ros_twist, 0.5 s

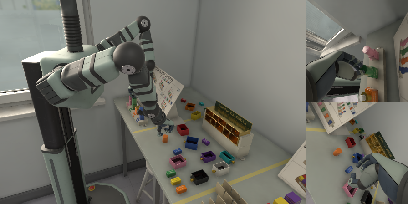R 447 -25 128, -1 -1 -100, 70 72 -1, 12, tips 14 22 91, 14 57 91, 6 37 63, -8 34 56. L 223 384 118, 0 0 -100, 96 -26 0, 8, tips 13 -29 104, 20 -49 105, 5 -49 105, -9 -34 55. Base. Camera 465 -818 708, -9 88 -46, 99 11 2

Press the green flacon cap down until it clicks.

right_twist: {linear: {x: 0.000, y: -0.001, z: 0.000}, angular: {x: 0.00, y: 0.00, z: 0.00}}
right_gripper: {position: 0.012}
right_thumb: {thumb_x: 0.000, thumb_y: 0.000, thumb_z: 0.000}
right_index: {index_x: 0.000, index_y: 0.000, index_z: 0.000}
right_middle: {middle_x: 0.000, middle_y: 0.000, middle_z: 0.000}
right_ring: {ring_x: 0.000, ring_y: 0.000, ring_z: 0.000}
left_twist: {linear: {x: 0.000, y: -0.002, z: -0.025}, angular: {x: 0.00, y: 0.00, z: 0.00}}
left_gripper: {position: 0.008}
left_thumb: {thumb_x: -0.002, thumb_y: 0.008, thumb_z: 0.003}
left_index: {index_x: 0.000, index_y: -0.003, index_z: 0.002}
left_middle: {middle_x: 0.000, middle_y: -0.003, middle_z: 0.001}
left_ring: {ring_x: 0.002, ring_y: 0.000, ring_z: -0.002}
cmd_vel: {linear: {x: 0.000, y: 0.000}, angular: {z: 0.000}}
